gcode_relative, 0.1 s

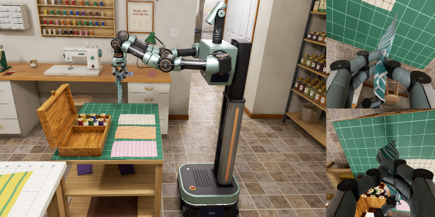R 704 -44 1119, 18 16 -97, -98 6 -17, 0, tips 0 3 142, 12 9 145, -12 9 145. L 676 44 1098, -1 -18 -98, 96 29 -6, 0, tips 0 4 142, 12 -7 145, -12 -6 145. Base. Camera 516 1661 1582, -7 -92 -40, -100 6 3

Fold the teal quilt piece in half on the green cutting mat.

G4 P0
